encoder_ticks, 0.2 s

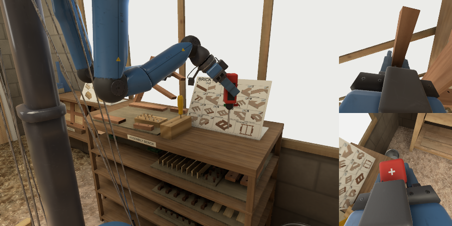R joints 4 -14 129 -28 -79 37, 439 -346 286, 49 -50 -71, -71 -70 1, 46. L joints -11 2 91 -69 -33 -45, 653 217 293, 93 33 -15, -27 36 -89, 22. Torso joints 845. Base. Camera -261 -782 455, 63 72 -30, 74 -67 -3
2098,1884,3512,1729,1147,2473,46,1920,2075,3081,1268,1675,1534,22,845,0,0,2048

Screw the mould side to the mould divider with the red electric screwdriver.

2098,1881,3516,1728,1146,2474,37,1904,2080,2983,979,1711,1705,0,845,0,0,2048
